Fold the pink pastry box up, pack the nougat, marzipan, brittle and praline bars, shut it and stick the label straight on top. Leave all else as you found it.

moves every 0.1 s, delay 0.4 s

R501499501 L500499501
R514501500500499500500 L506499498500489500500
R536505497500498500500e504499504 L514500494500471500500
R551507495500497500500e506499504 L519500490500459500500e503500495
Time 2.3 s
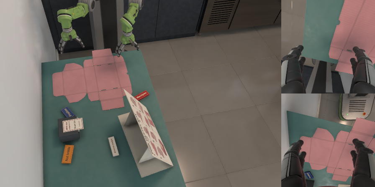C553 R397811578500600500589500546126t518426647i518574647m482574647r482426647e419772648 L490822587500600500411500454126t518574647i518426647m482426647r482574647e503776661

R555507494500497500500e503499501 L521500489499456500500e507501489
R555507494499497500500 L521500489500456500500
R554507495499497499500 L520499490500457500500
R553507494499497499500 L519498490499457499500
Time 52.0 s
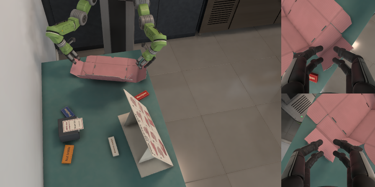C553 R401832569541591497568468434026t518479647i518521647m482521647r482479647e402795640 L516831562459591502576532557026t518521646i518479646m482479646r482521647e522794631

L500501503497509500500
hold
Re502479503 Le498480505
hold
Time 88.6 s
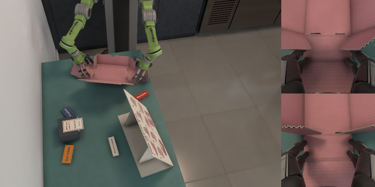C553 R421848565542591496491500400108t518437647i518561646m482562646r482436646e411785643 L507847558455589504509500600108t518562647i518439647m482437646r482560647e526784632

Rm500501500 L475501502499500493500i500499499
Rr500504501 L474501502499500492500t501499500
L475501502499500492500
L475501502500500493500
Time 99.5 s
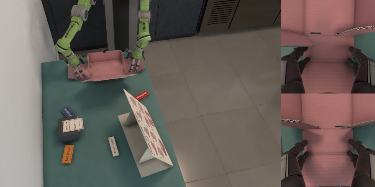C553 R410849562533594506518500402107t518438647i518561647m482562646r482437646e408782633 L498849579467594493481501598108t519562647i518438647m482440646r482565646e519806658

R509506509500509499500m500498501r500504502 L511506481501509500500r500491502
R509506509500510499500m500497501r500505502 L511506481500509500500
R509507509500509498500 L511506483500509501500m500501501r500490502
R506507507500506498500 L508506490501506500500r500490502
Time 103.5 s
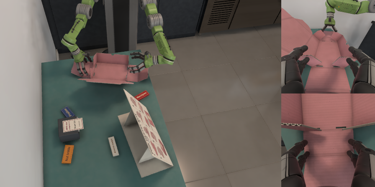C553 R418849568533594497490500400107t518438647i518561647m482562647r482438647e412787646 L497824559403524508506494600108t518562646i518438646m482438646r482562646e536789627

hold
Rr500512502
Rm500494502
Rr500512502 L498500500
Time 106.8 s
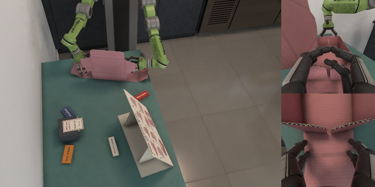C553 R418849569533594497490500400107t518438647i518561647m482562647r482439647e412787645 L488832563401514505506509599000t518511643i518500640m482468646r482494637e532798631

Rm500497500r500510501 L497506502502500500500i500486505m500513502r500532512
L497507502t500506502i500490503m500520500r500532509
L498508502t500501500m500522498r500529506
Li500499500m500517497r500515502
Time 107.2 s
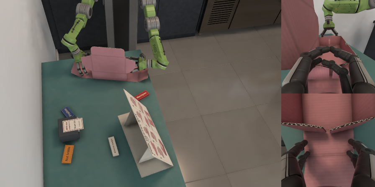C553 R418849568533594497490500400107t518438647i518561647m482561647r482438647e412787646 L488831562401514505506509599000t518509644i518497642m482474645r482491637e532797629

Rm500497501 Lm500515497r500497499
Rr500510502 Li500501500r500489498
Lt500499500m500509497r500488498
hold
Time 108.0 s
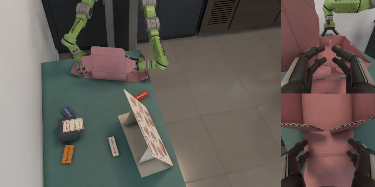C553 R418849568533594497490500400107t518438647i518561647m482562646r482438646e412787646 L487832561401514505506510599016t518516646i518484646m482489647r482519647e532797628

L500502504514500500500t500510500i500490500m500490499r500509500
L500500504518500500500m500489499
L500499503519500499500i500495500m500489500
Rr500509502 L500499503516500499500m500490500
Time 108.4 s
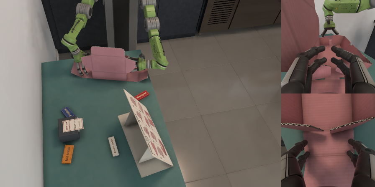C553 R418849569533594497490500400107t518438647i518561647m482562646r482438646e412787646 L487832561401514505506510599015t518515646i518485646m482489646r482516647e532797628

L499501503512500500500m500492501
Rm500498500 L498503503508500500500m500493501
L497504503
L496504504
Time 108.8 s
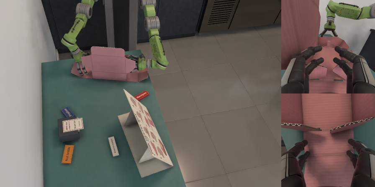C553 R418849569533594497490500400107t518438647i518561647m482561647r482439647e412787646 L487830562401514507506490599034t518525646i518475647m482480645r482524647e532795627

Rm500499500 L497505503m500496502
hold
Rr500509501
Li500501500r500499500
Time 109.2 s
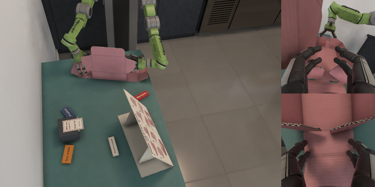C553 R418849568533594497490500400107t518438647i518561647m482561647r482438647e412787646 L486829562401514509506480598034t518525646i518475647m482474645r482524647e532794627

Rr500508501 L495505502503495501500t500496500i500505500m500504500r500495500
L492505502502486501500m500505500
L492506504498487500500t500496500i500505500m500505500
L495507505493493500500t500497500m500505500r500498500
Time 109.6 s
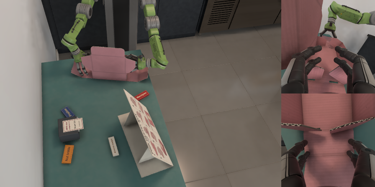C553 R418849569533594497490500400107t518438647i518561647m482562647r482439647e412787645 L486829563401515508505481598034t518525646i518475647m482473647r482525647e532794628

L497508503491498500500i500505499m500505499r500495499
L499508501491501500500t500492497i500513495m500513495r500486495
L500508501492502500500t500486495i500520492m500520492r500480492
L501509502493502500500t500501501i500496501m500499501r500506501
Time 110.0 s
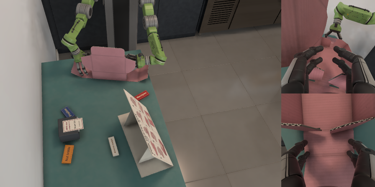C553 R418849569533594497490500400107t518438647i518561647m482562646r482439646e412787646 L484829563401515493491485598025t518521646i518480647m482477647r482520647e529800638

L501509502493502500500m500491504r500516505
Rm500500501 L501509503494503500500m500488505r500521506
Rr500508503 L500510505496502500500m500490504r500520505
Lr500518503
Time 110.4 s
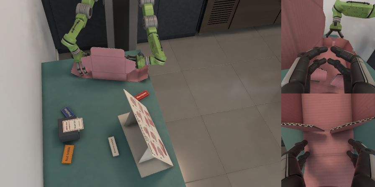C553 R418849568533594497490500400107t518438647i518561647m482561646r482438646e412787646 L484830562401515492491498600000t518510643i518494641m482491642r482503641e529802639

Lm500494501r500516502
L498511505m500496500r500514501
Lm500497500
Lm500498500
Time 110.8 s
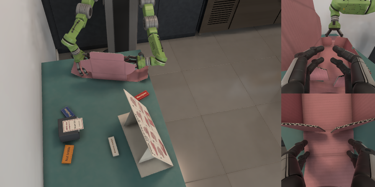C553 R418849568533594497490500400107t518438647i518561647m482562647r482438647e412787646 L485830561401516494495505600022t518519647i518481646m482480648r482516647e530800637

Lt500499500m500501500r500506500
Rm500500499r500507501 Lt500495500i500504501m500507500r500496500
L497511506i500504500m500507499r500494499
L496510506t500495500i500505500m500507499r500494500
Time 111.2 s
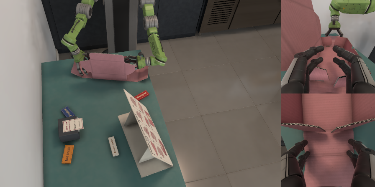C553 R418849568533594497490500400107t518438647i518561647m482561647r482439647e412787645 L485830561401516494495505600022t518519647i518481646m482478648r482522647e530800636

L496509506t500498500m500502499r500499500
L496508506t500493497i500510496m500510496r500493497
Rm500501501 Lt500487494i500519492m500519492r500485493
Lt500485493i500521490m500522490r500484491
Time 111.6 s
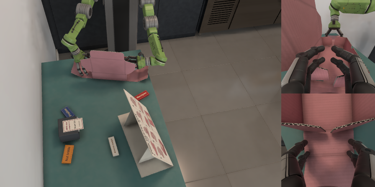C553 R418849568533594497491500400107t518438647i518561647m482562646r482438647e412787645 L485830561402516494495505600015t518515647i518484647m482485647r482513646e530800637

L498506504t500491496i500514494m500516492r500489494
Rr500507501 Lt500505503i500493504m500495503r500510504
Lt500506503m500493503r500512505
Rr500506501 Lm500493503r500514505
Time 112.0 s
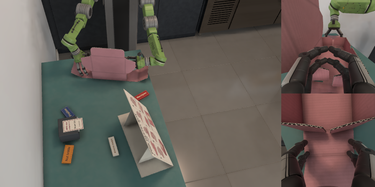C553 R418849568533594497491500400107t518438647i518561647m482562646r482438647e412787645 L484831561401516494495505600000t518507644i518495643m482492644r482503643e530801637

Lr500513504
hold
Rr500506502 Lr500509502
Lm500499500r500508501
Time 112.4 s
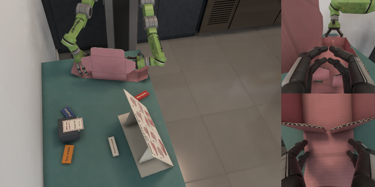C553 R418849568533594497490500400107t518438647i518561647m482562647r482438646e412787646 L484831561401515494495505600005t518511646i518490646m482489646r482507646e529801637

Rm500501500 Lt500499500m500500501r500506501
Lm500501500
Lr500505500
Rr500506502 Lr500504500
hold
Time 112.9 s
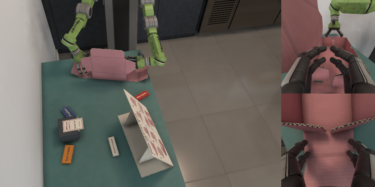C553 R418849568533594497490500400107t518438647i518561647m482562647r482438646e412787646 L484831561401515494495505600008t518512647i518488647m482487647r482513648e529801637

Rm500502500
hold
Lm500501499r500504500
hold
Rm500502499r500505501
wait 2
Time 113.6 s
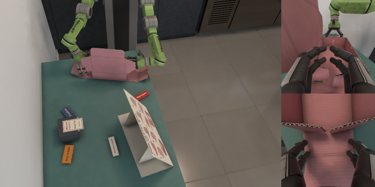C553 R418849568533594497491500400107t518438647i518561647m482562647r482438647e412787646 L484831561401515494495505600007t518511646i518488647m482488647r482512647e529801637

Lm500499500r500505502
Rm500502500
hold
Lm500499501
Lr500504501
Lm500499501
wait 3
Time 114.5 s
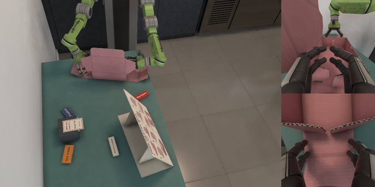C553 R418849568533594497491500400107t518438647i518561647m482562646r482438646e412787646 L484831561401515494495505600007t518511646i518488647m482489647r482512647e529801637

Rm500502501 Lr500504500
hold
Lr500504500
Rm500503500
Rr500504502
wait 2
Lr500505502
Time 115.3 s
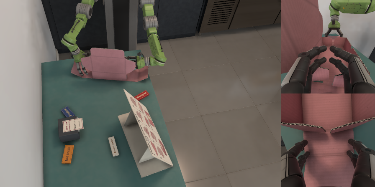C553 R418849568533594497490500400107t518438647i518561647m482562647r482438646e412787646 L484831561401515494495505600007t518511646i518488647m482488647r482511646e529801637

Rm500502499
Lm500500499
Rr500504501 Lr500505501
hold
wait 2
